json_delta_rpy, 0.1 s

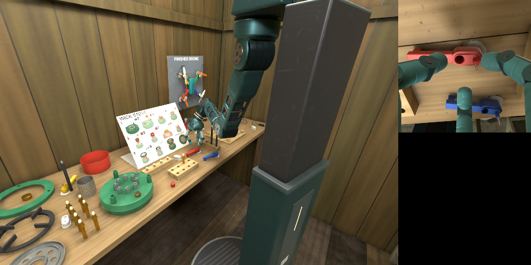R 492 -62 854, 0 -1 -100, -36 -93 1, 43, tips 0 -30 152, 25 15 153, -26 15 152. Base. Camera -329 489 1352, 75 -53 -40, -57 -82 1

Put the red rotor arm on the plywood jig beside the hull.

{}
